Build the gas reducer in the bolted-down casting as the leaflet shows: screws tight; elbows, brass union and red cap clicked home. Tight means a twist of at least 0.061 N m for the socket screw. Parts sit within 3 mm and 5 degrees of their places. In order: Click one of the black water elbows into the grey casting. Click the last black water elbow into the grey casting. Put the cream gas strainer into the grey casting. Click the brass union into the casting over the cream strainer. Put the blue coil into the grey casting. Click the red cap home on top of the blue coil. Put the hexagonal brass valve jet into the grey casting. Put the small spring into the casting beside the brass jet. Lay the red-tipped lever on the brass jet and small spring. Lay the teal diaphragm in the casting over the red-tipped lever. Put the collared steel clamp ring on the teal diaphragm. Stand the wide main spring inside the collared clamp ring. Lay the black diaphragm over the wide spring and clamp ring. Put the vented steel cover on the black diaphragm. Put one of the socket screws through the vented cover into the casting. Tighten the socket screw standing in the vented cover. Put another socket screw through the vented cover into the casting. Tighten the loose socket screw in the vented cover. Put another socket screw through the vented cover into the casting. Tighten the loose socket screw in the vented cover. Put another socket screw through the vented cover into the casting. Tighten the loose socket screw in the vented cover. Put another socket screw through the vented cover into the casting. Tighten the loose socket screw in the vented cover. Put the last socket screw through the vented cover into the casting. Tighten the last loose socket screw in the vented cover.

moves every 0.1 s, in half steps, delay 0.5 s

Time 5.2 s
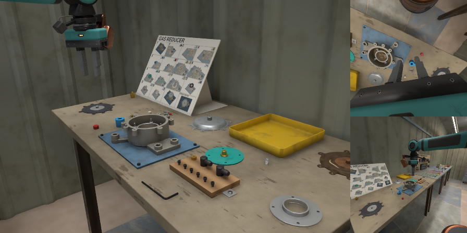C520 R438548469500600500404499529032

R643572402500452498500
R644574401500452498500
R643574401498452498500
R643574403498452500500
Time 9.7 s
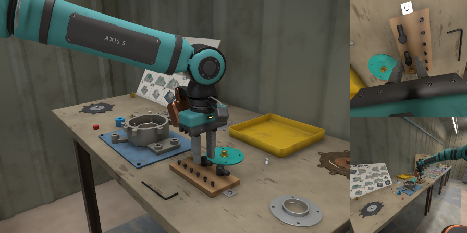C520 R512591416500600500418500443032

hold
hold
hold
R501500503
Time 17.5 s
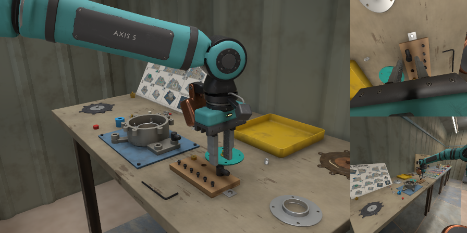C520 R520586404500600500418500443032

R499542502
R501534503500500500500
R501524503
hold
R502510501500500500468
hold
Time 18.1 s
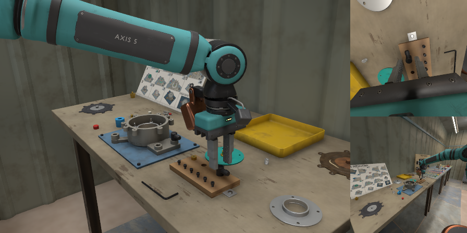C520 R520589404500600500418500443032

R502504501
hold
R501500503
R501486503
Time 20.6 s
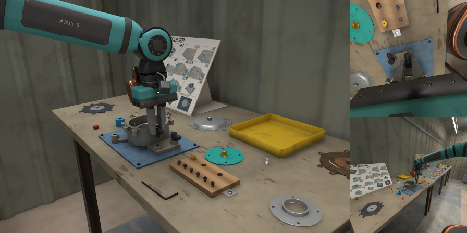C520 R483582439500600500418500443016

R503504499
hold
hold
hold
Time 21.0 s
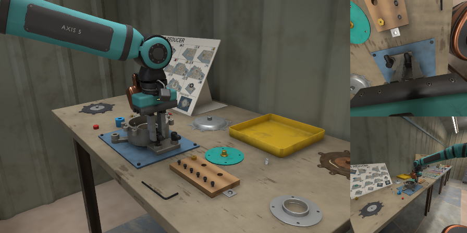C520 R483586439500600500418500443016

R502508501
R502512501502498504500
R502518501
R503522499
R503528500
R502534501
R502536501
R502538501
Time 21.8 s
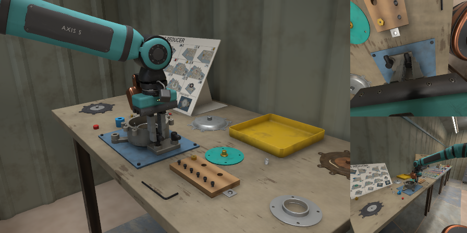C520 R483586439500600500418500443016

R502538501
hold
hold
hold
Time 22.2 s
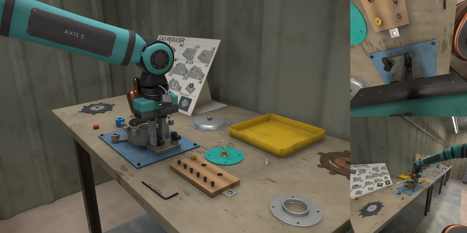C520 R483589439499600501418499443016

R502524501
R502514501
R502506501
R502500501
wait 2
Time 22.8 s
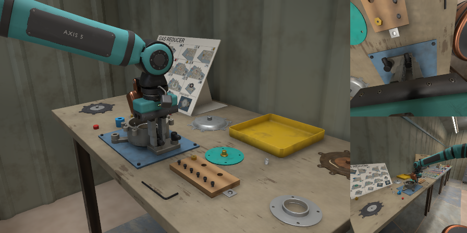C520 R483589439499600501418500443016

hold
R502500501500498500510
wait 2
R502502501
R502500501
R502480501
R502458504500502500500
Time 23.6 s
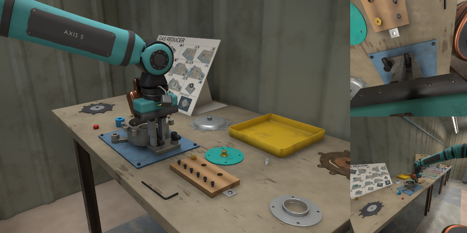C520 R483589439499600501418500442020

R500448514500508500500
R498454530499518502500
R495472560499534502500
R489488589499550502500
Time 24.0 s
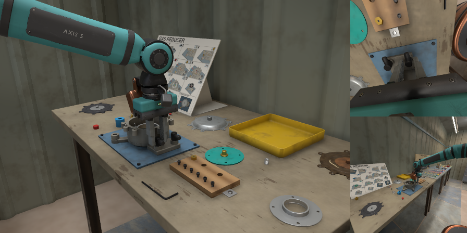C520 R483588439499600501419500442026

R484496623500566500500
R479500646500580500500
R478502661500588500500
R477506668500592500500
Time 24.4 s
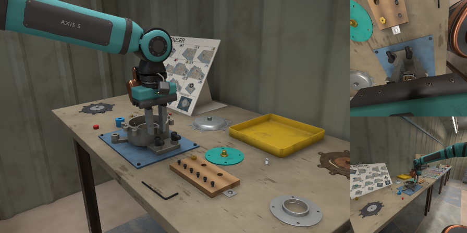C520 R482581442499600501416499446026

R477510671500594500500
R477516669500594500500
R476526669500592500500
R478536665500590498500
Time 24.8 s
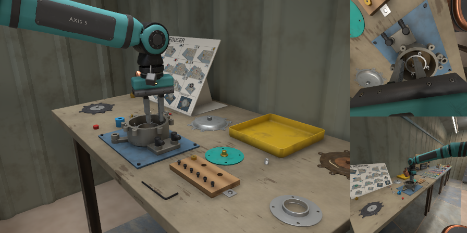C520 R480579460499600500402499478026

R480540652499584498500
R482540632502574499500
R486532603502558499500
R491526574503542500500
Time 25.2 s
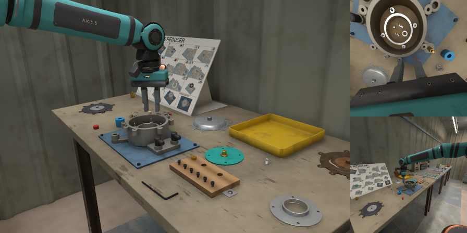C520 R476580486499600500404499528026

R495520547500526500500
R499516527
R501512511500506500500
hold
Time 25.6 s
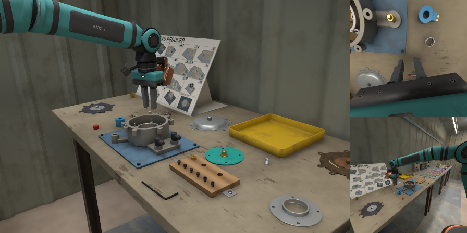C520 R472586509500600499425501566026

R502506501
hold
hold
hold
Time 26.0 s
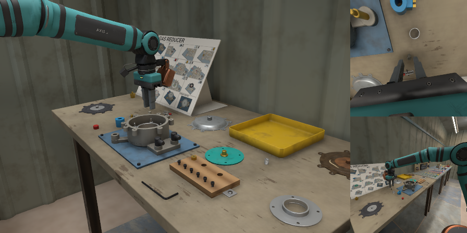C520 R471588517500600499436501577026

hold
hold
hold
R504504498
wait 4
R502518501
R500532500
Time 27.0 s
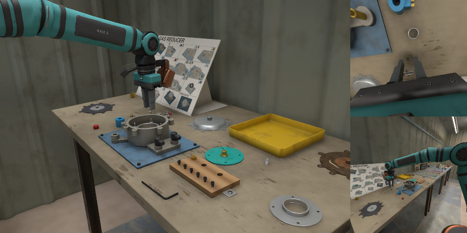C520 R471589517500600500436501577026

R500538500
R503532500
R503520500
R503512500500500500497
hold
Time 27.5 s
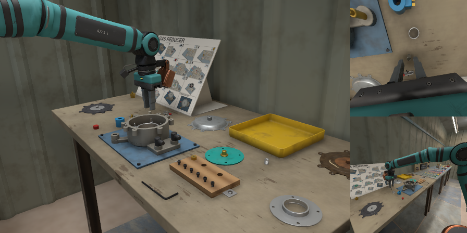C520 R471590517500600500436500577026

R503504500500500500497
hold
R503504500502500501497
hold
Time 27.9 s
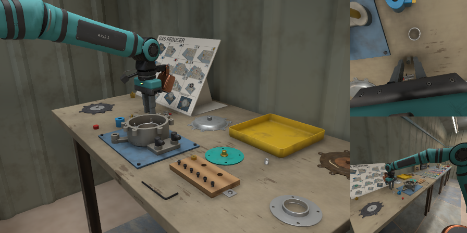C520 R471594517500600500436501577026

R502504501500500500497
hold
R502502501500500500497
hold
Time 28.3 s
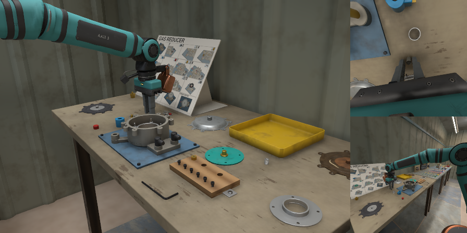C520 R471594517500600500436501577017

R503502500500500500497
hold
R501502498
R499486489
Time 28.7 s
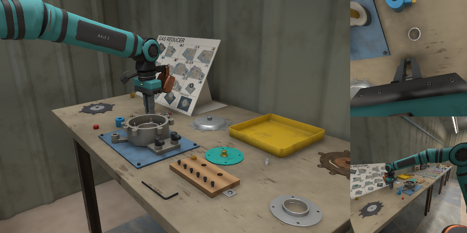C520 R471594517500600500436500577011

R493468474499502502500
R480450442
R467442414502504501500
R457436385502506501500
R451434370500506500500
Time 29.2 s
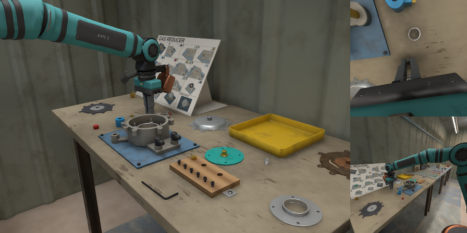C520 R471594517501600500436501577010

R447442361500506500500
R445452356500506500500
R443470350499508502500
R444484352499508502500
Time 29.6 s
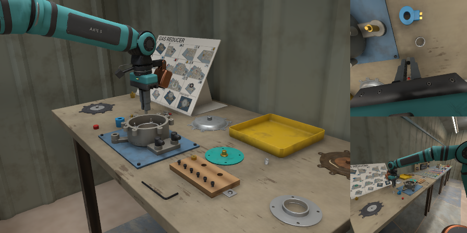C520 R468586508500600500437500578010

R450494366
R457502388497504500500
R470518418
R481536447
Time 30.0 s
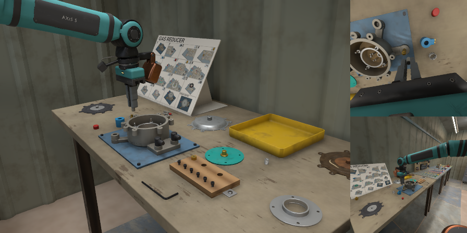C520 R459577487500600501440500580010

R491550472500502500500
R498554489
R501546496
R503534499
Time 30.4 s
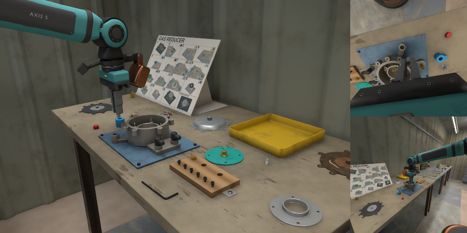C520 R451575466500600500443500582010

R503520499
hold
hold
hold
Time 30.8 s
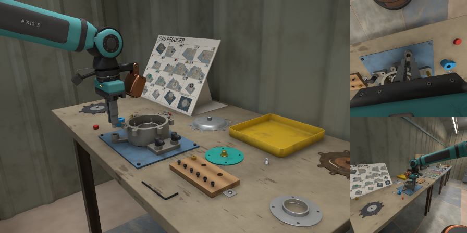C520 R449581461500600500443500582010

hold
hold
hold
R503508499
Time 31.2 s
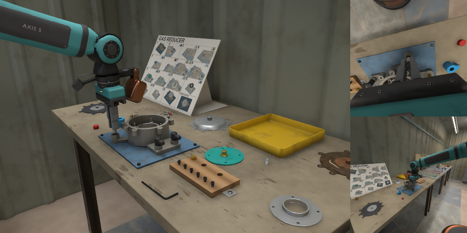C520 R449585461500600500444500583010

R503514499501500498500
R503520499
R502522501
R502524501
R502526501
R503520499
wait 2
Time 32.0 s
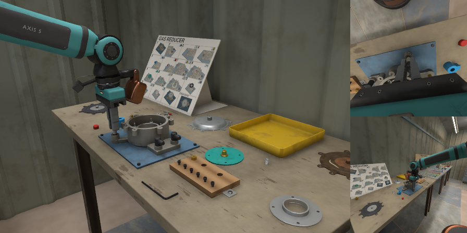C520 R449586461501600500443500583010

hold
R503506499500500500509
hold
hold
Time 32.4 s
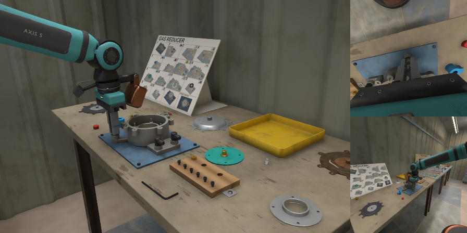C520 R449590461501600501443500582010

hold
R502490501
R503464502
R503440507500498500500
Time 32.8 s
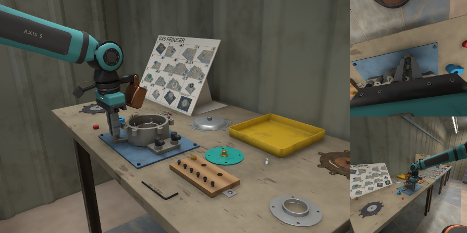C520 R449590461501600501443500583020

R503428517500494500500
R501440542499486502500
R501464576499474502500
R500488613499462502515
R500506644499452502500
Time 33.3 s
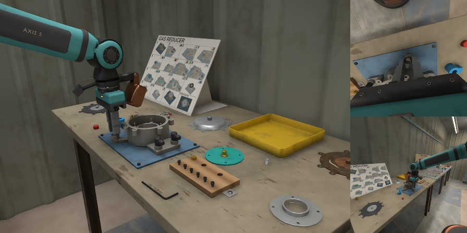C520 R449587461501600501443500582019

R499514663500446500500
R498518675501442501500
R497518678501440502500
R497518680501440502500
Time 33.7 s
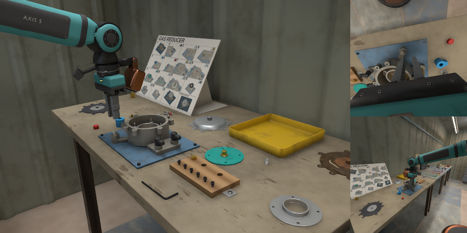C520 R449578468501600500437500578019

R498518681501440502500
R496518680500440500500
R498520681500440500500
R498520680500440500500
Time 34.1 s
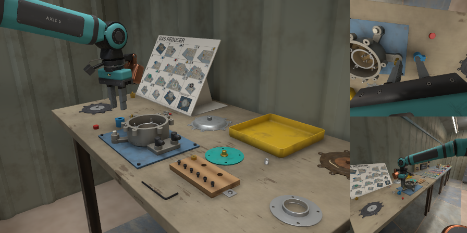C520 R448579493501600500417501556034

R498520679502440501500
R498520680502440502500
R497518681502442502500
R497520680500442502500
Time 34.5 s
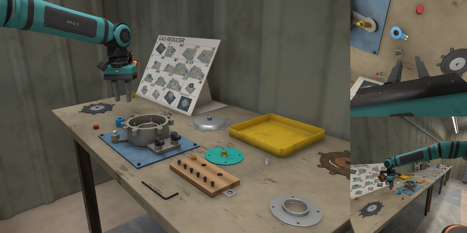C520 R448581521501600499404501527034

R497520674500442502500
R497518664500446500500
R498516642502452500500
R499512611502462501500
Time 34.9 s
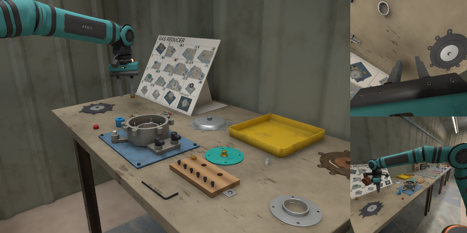C520 R447584548500600500400500495034

R500512575502474501500
R503512546
R503510524500492500500
hold
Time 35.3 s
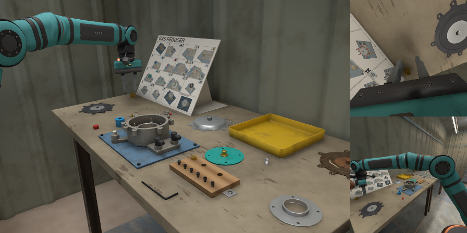C520 R446586575500600499406500465034

hold
R502504501
hold
hold
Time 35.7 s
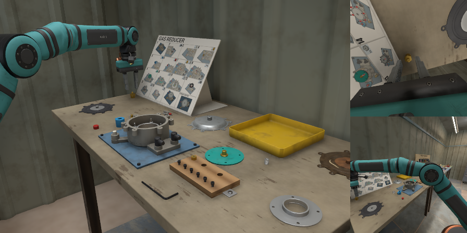C520 R446587587500600500412500452034

hold
hold
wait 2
R503518499
R503534499
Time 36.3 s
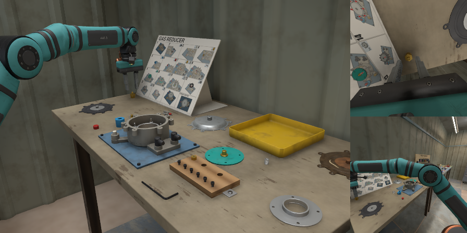C520 R446588588500600499413500451034

R503544499
R504544500
R503534499
R502524501502500501500
R502516501
R502510501502500501465
R503506499500500500500
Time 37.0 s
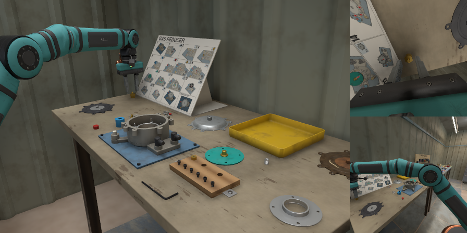C520 R446591588500600500413500451034

hold
hold
hold
hold
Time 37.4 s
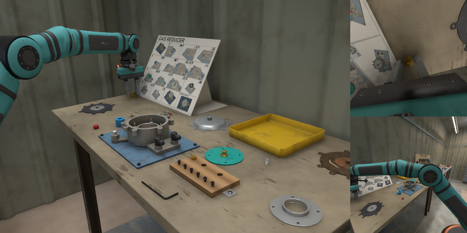C520 R446596588500600500413500451034

hold
hold
R503500499
R504486489500498500500
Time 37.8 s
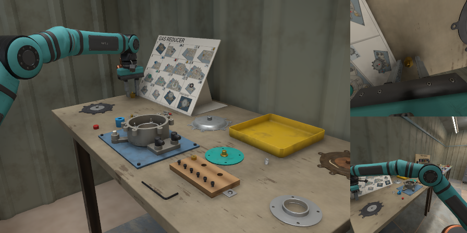C520 R446596588500600500413500451034

R504474472500496500500
R505468434500490500500
R505472395500486500500
R505478360499482502500
R506480340500478500500
R505482330499476502500
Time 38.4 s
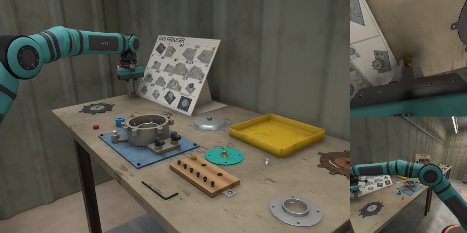C520 R446596588500600500413500451020

R506482325500476500500
R506482323499476502500
R507482324499476502500
R506482325499476502500
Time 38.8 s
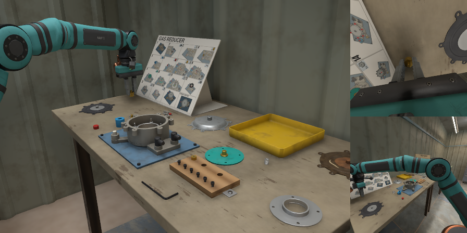C520 R446591575500600500416500446020

R508482324500476500500
R507482323499476499500
R507482323499476499500
R507482323497476500500
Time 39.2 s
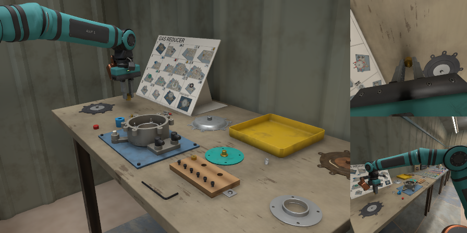C520 R447587548500600501424500435020

R506482325498476501500
R506482324498476501500
R507482325498476501500
R507482332497476499500
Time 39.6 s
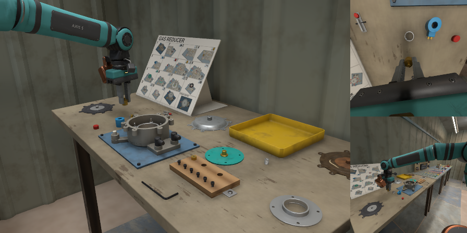C520 R448584521500600501433501426020

R507484345497478499500
R505490373497482499500
R506502405498486501500
R505522441
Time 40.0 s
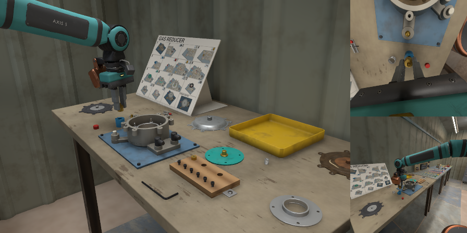C520 R448581494500600501443500418020

R504538469
R505540487
R503534496
hold
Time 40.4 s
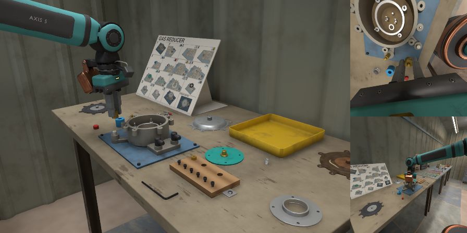C520 R449578469500600500454500411020

hold
hold
hold
hold
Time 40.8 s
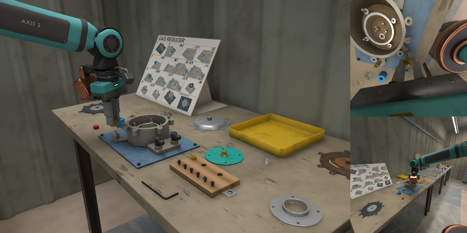C520 R449582461500600500457500410020

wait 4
R504508500
R504512500
R504514498
R504516498
R504520498
R503524501
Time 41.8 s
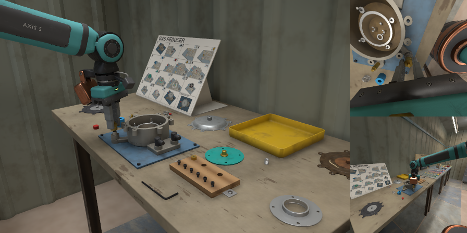C520 R449584461500600500457500410020

R503528501
R503528501
R502530499
R502536499500500500500
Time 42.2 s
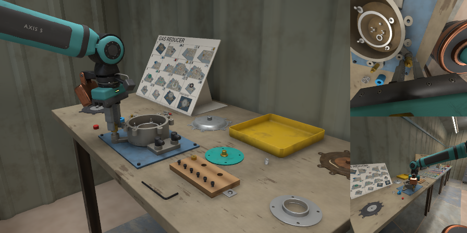C520 R449586461500600500457500410020

R503536501
hold
hold
hold
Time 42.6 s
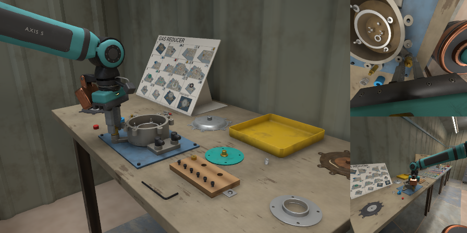C520 R449588461500600500457500410020

R503522501
R502512499
R502504499
R503500501
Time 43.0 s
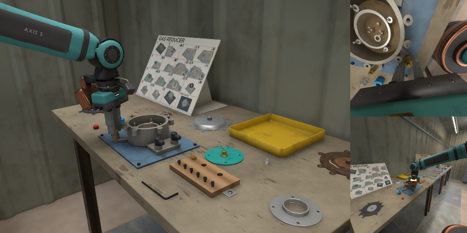C520 R449588461500600500457500410020

R503498501
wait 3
R503498501500500500510
R503498501500500500509
hold
